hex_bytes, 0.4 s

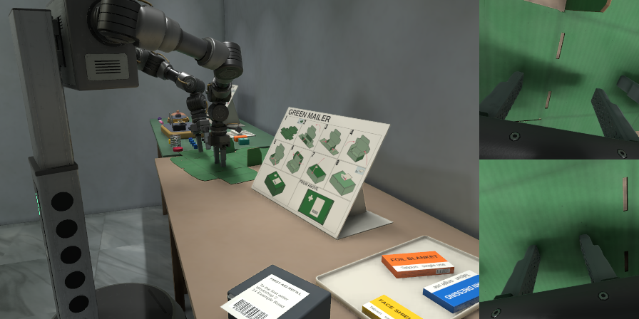R -90 405 1456, 0 100 0, 47 0 -88, 50. L -167 377 1596, 14 95 -28, 45 -32 -84, 85. Base. Camera 1200, -1 26 97, 100 2 0

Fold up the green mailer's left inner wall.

8008008008008008008B67D0412671A7A7FD7ED393800800800
